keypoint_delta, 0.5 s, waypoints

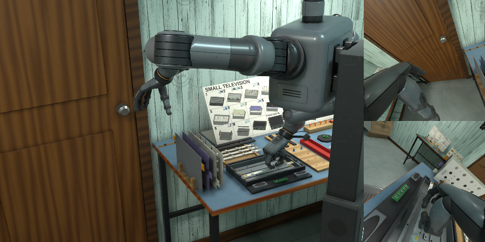R 345 932 1649, -4 100 -1, -92 -3 -40, 2, tips 17 32 107, 25 56 110, 6 45 63, -14 43 56. L -123 566 1463, 0 100 -1, 81 0 -59, 96, tips 17 13 122, 29 -106 123, 6 -107 125, -18 -107 121. Base. Camera 968, -2 39 92, 100 5 0

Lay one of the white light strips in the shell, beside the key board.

R508514487499500498507500502t501506498i500495497m500500500r500500500 L499500500501501501501501500 B500500500
